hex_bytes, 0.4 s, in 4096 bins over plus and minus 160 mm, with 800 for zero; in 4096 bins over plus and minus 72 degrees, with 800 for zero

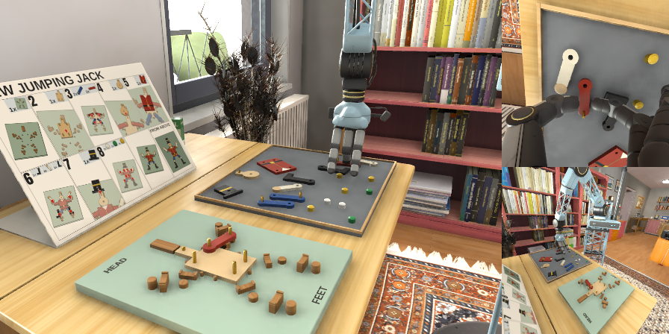R 281 394 1101, 0 100 0, -35 0 -94, 18, tips 0 -22 158, 30 124 157, 0 20 160, -30 124 158. Base. Camera 421, 0 35 94, 100 1 0

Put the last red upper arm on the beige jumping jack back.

7FB7FC863800800800E17800800800800800800800800800800800800800800800
